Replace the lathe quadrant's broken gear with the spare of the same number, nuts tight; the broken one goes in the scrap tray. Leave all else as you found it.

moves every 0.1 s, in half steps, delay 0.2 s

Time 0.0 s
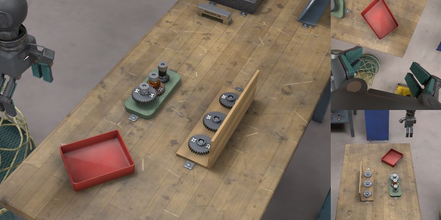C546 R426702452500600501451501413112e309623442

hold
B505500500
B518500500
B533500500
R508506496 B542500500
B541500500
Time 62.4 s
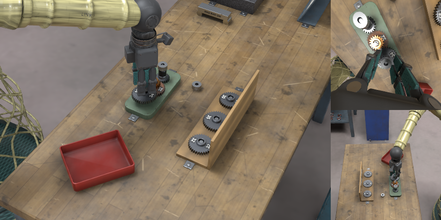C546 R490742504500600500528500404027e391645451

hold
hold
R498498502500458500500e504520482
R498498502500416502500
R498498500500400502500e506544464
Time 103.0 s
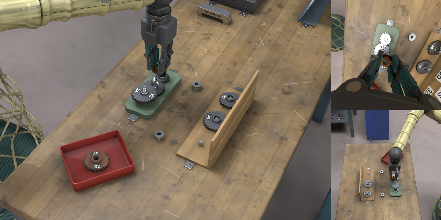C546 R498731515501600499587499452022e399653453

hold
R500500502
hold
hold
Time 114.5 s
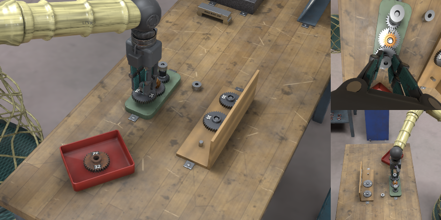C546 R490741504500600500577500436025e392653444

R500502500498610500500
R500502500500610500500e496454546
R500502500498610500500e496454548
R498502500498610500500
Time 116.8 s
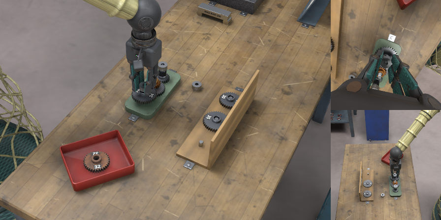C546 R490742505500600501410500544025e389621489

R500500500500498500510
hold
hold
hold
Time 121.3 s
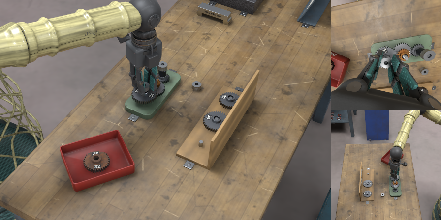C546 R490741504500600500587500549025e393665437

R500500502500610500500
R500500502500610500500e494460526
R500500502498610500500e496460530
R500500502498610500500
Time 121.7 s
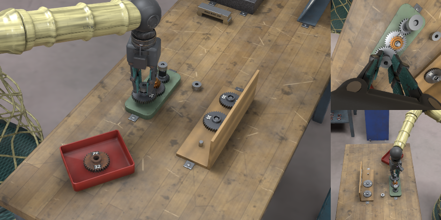C546 R490741504500600501595500470025e392657441

R500500502500610500500e494456536
R500500500498610500500
R500500500498610500500e496456542
R500500500498610500500
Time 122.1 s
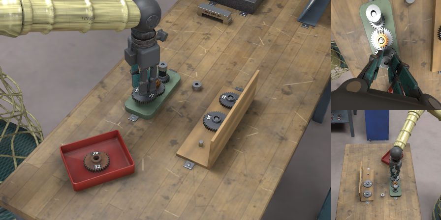C546 R490741504500600501543501410025e391648448

R500500500498610500500e496454552
R500500500498610500500
R500500500498610500500e496454560
R498500500498610500500
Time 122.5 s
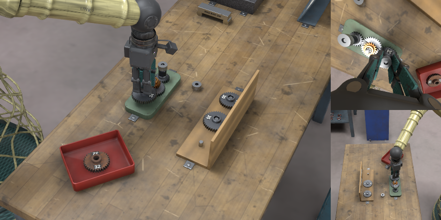C546 R490741504500600501464501407025e390638458

R498500500498610500500e498458568
R498500500498610500500
R498500498498610500500e497462578
R498500498498610500500
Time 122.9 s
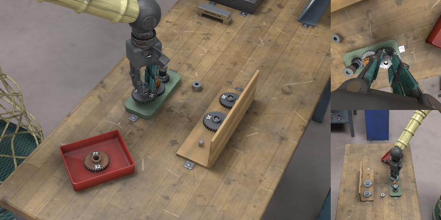C546 R490742505500600501407500463025e389629471

R498498498498590500500e500474568
R498498498498546500500
R496498498498512500500
hold
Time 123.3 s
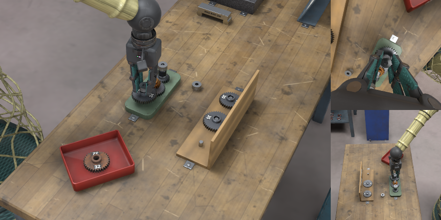C546 R490742505500600501407500537025e389622486

hold
R498498500500500500500
hold
hold
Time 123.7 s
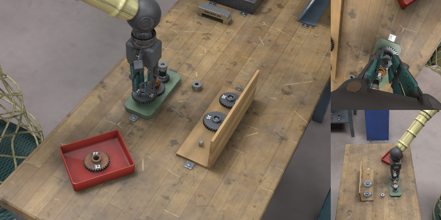C546 R490742505500600501410500543025e389622487

hold
R500500500500500500500
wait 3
R498498500498498500510
R496498498498490500509
R496498498498448500500
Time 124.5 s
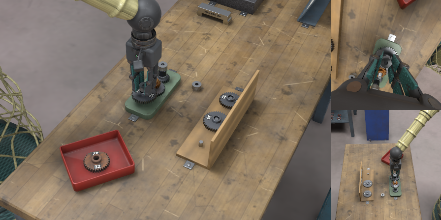C546 R490742505500600501410500544025e389622488

R500500500500404502500e500528430
R502502500500384502500
R502502500500380502500e503542414
R500500504500380500500
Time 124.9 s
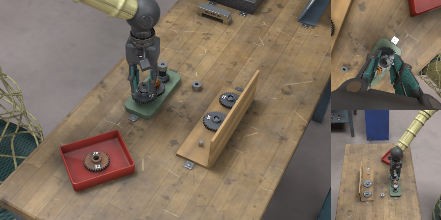C546 R490741505500600500400500508034e389624481

R500500502502380500500e503548424
R500502500502380502500e504552428
R500500498500382502500e506554434
R500500500500384500500
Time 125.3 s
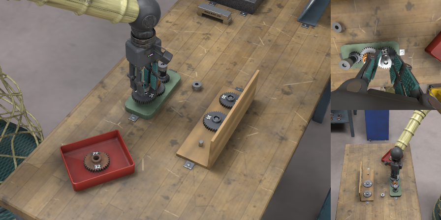C546 R490741505500600500431500428034e390633464

R500500502500384500500e506550450
R500500502500386502500
R502502500500386502500e506548458
R500500502500388500500
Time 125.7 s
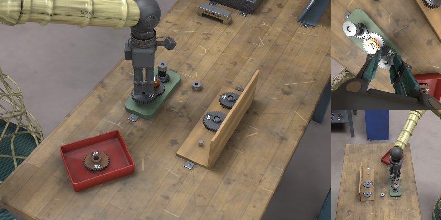C546 R490741504500600500511500401034e391644451

R500500502502390500500e504546464
R500500502500390500500
R500502500500390500500e506544472
R500500500500392500500
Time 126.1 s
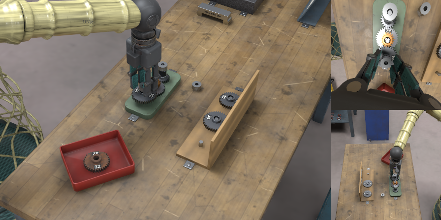C546 R490741504500600500581500441034e392654443

R500500500500392502500e506542476
R500500500500392500500
R500500500500392500500e504540480
R498500502500390500500
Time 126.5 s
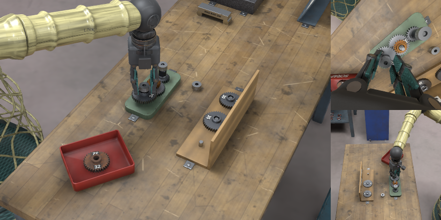C546 R490741504500600500598500518034e393663438

R500500502500392500500e506536486
R500500502500396502500
R500500500500428502500e504524490
R500500500500468500500
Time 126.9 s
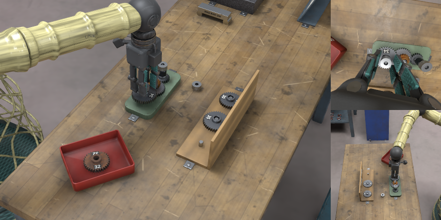C546 R490741504500600500555500584034e394670434

hold
hold
hold
hold
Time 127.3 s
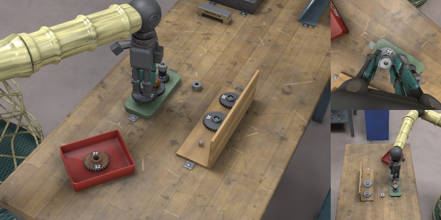C546 R490742504500600500524500597034e395673433

hold
R500498502
hold
hold
R500500500500500500485
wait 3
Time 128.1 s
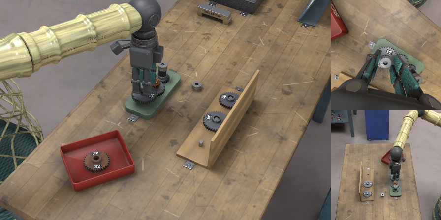C546 R490741504500600500525500597033e395673433

hold
R500500502500530500500
R500500502500572500490e496478508
R500500502500598500500
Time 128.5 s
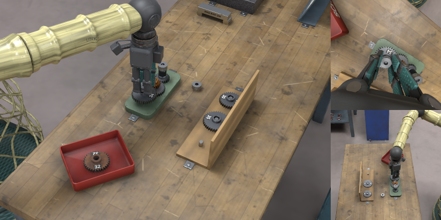C546 R490741504500600500527500596025e395673433

R500500502500604500500e494470512
R500500502500606500500
R500500502500608500500e494466516
R500500502500610500500e494466518
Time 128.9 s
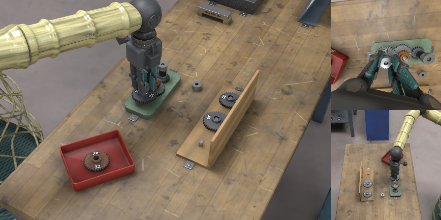C546 R490741504500600500583500555024e394668436

R500500502498610500500e494462520
R500500502498610500500
R500500502498610500500e494458526
R500500502498610500500
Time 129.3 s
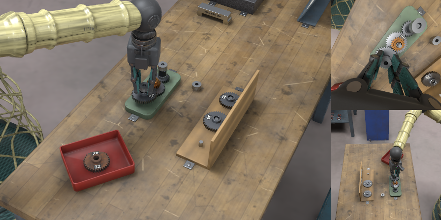C546 R490741504500600500597500478024e393660440

R500500502500610500500e494458532
R498500502500610500500e494458534
R498500502498610500500e494456538
R498500502498610500500
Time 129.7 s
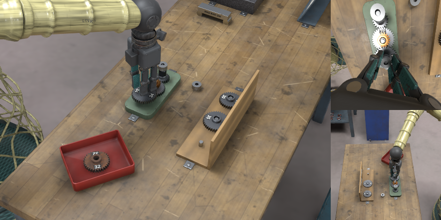C546 R490742504500600501550501414024e391651446

R498500502498610500500e496452546
R498500502498610500500
R498500502498610500500e496452556
R498500502498610500500
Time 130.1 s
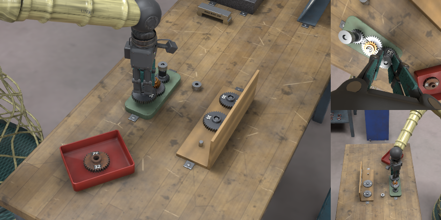C546 R490742504500600501471501404024e390641454

R498500502498610500500e496456564
R498498502498610500500
R498498502498610500500e498458574
R498498502498610500500
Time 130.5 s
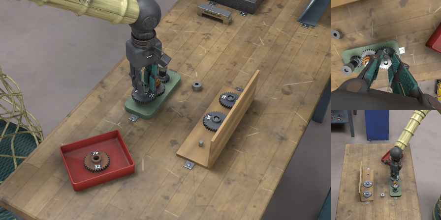C546 R490742505500600501410500455024e389632467

R498498502498610500500e499464580
R498498500498586500500
R498498500498542500500
hold
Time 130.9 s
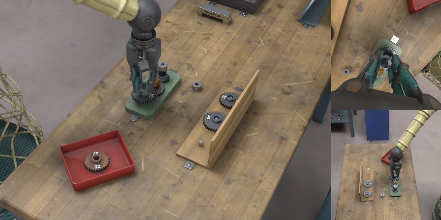C546 R490742505500600500406500533024e389624482

hold
R498498500500498500510
R498498500500490500500
R498498500500448500500
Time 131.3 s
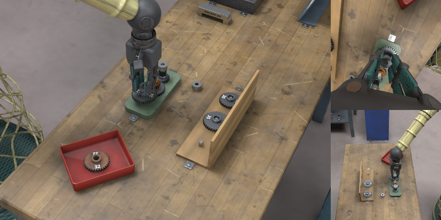C546 R490742505500600500410500543024e389622487

R498498500500404502500e498528432
R498500500500382502500e501540416
R498500500500378500500e503544414
R500500502500378500500
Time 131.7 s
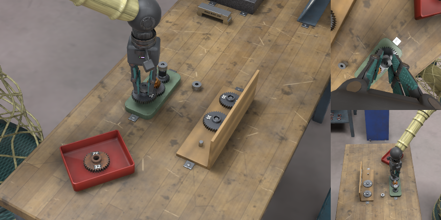C546 R490742505500600500400500498029e389625480

R500500502500380502500e504550426
R502500502500382502500
R502500500502384500500e504552438
R500500500502386500500e504550442
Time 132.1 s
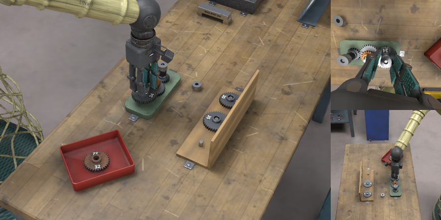C546 R490742505500600500439500421034e390634463

R500500500500386500500e506550448
R500500500500386500500
R500502502500386500500e506548460
R500500502500388500500
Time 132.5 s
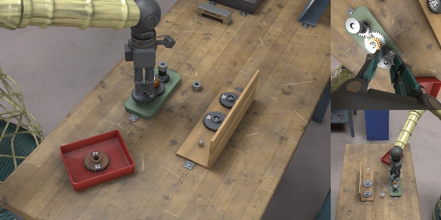C546 R490742504500600500520500402034e391645451

R500500500500390500500e506546468
R500500502500390500500e508546470
R500502502500392500500
R500500500500392500500e506540476
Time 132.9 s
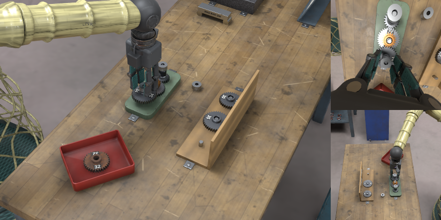C546 R490742504500600500586500448034e392654443

R500500502500390500500
R500500500500390500500e506540480
R500500500500392500500e506540480
R498500500500392500500
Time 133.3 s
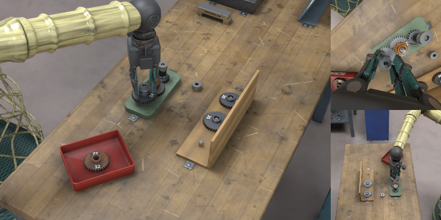C546 R490742504500600500596500527034e393663438

R500500500500392500500e506534486
R500500502500394500500
R500502500500424500500e504524492
R500500500500466500500
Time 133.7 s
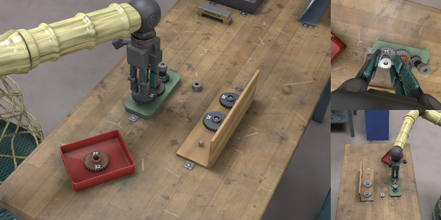C546 R490742504500600500548500588034e394671434

R500500500500492500500
hold
R500500502500500500466
hold
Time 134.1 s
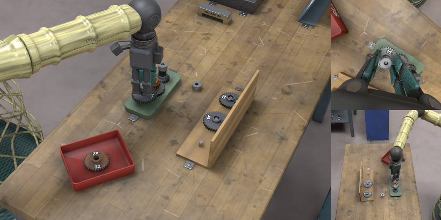C546 R490742504500600500524500597034e394674433

hold
hold
hold
R500498500500528500500
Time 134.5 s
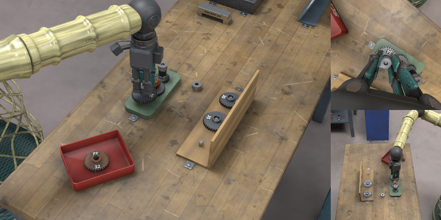C546 R490742504500600500524500597025e394674433

R500498500500570500500e498482508
R500500500500596500500
R500500500500604500500e498470514
R500500502498606500500
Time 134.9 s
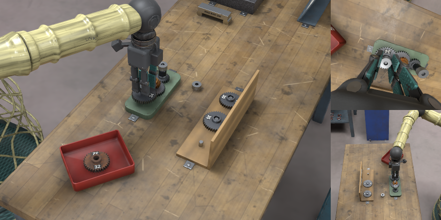C546 R490742504500600500555500584025e394672434

R500500502498606500500e496466518
R500500502498606500500
R500500500500606500500e496464520
R500500500500606500500e496464520
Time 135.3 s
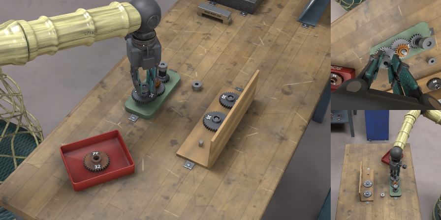C546 R490742504500600500598500521025e393665437

R500500500500606500500
R500500500500606500500e496462526
R500500502500606500500
R498500500500606500500e496460532
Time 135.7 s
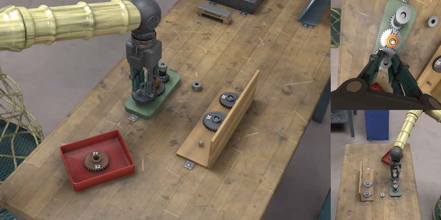C546 R490742504500600500584500445025e392656442

R498500502500604500500
R498500502500604500500e496458536
R498500502500606500500
R498498502500606500500e496458544
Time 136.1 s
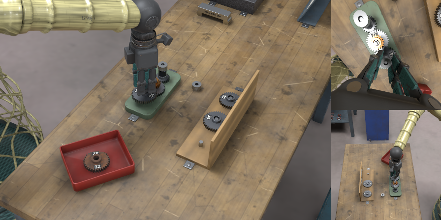C546 R490742504500600500521500402025e391648448

R498498502500606500500
R498498502500606500500e496456552
R498498502498606500500
R498498502498590500500e498464550
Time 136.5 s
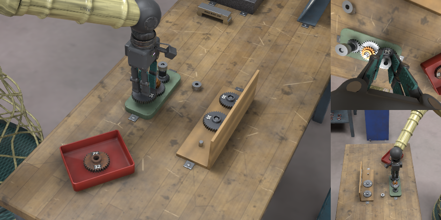C546 R490742504500600501445501416025e390638458

R498498502500566500500
R498498502500552500500
R498498502500548500500
R498498502500546500500
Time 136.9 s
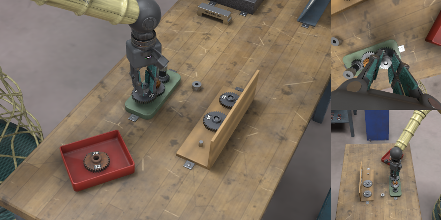C546 R490742504500600500408500462025e389631467

R498498502498546500500e500484528
R498498502498546500500
R498498502500546500500
R498498502500534500500
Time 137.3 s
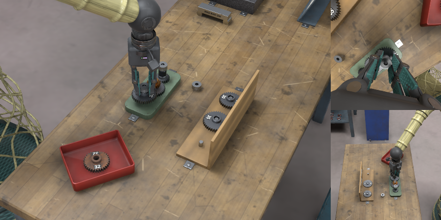C546 R490742505500600500400500496025e389627474

hold
hold
R498498502500504500500
R498498502500514500500
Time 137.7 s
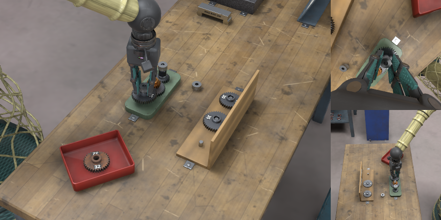C546 R490742505500600500401500516025e389625479

R498498502500524500500
R498498502500518500500
hold
hold
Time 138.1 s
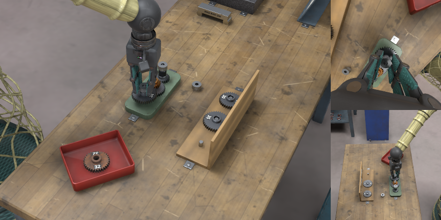C546 R490742505500600500403500526025e389624481

R498498500500514500500
R498498500500528500500e498494518
R498498500500534500500
R498498500500532500500
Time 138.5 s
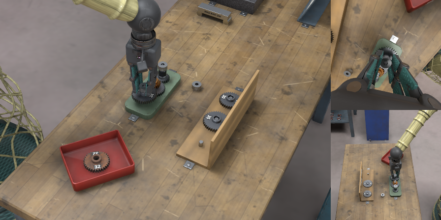C546 R490742505500600500406500533025e389623483

R498498500498522500500
hold
hold
R498498500500502502514
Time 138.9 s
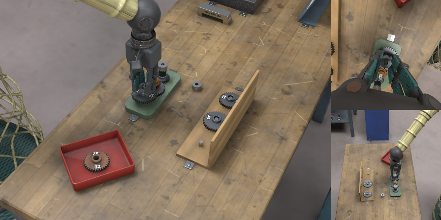C546 R490742505500600500413500549024e389622487

R498494500500496502500
R504472504500466500500e494504470
R516454510500432500500e494512450
R538464518500410500500e518534450
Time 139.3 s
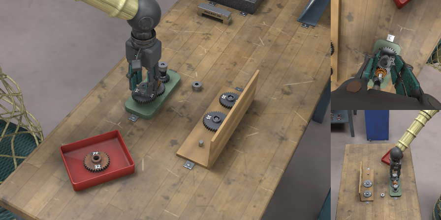C546 R490741505500600500411500546038e389622487

R562486530500402502500e544556462
R578498539500400502500e560570476
R580502541500400500500e564574486
R578502539500402500500e564576494
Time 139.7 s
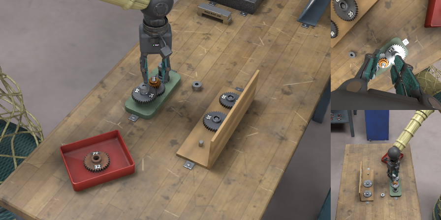C546 R500735509500600500402500481038e393629478

R578502539500402500500e564578504
R576506541500402500500e562578512
R570512536500400500500e558576516
R556524530500400500500e550572512
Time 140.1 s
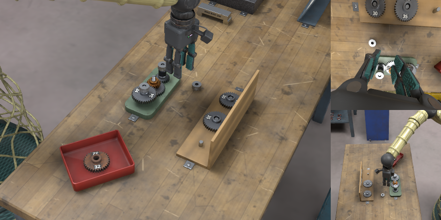C546 R517735517499600500440499420038e406645477

R542540522500402500500e540570504
R524558512500406498500
R510562504502416498500
R502540502502448500500
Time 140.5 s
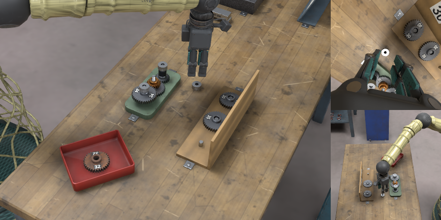C546 R528741522499600500508500400038e418661479

R500514502500482500500
hold
hold
R498520500
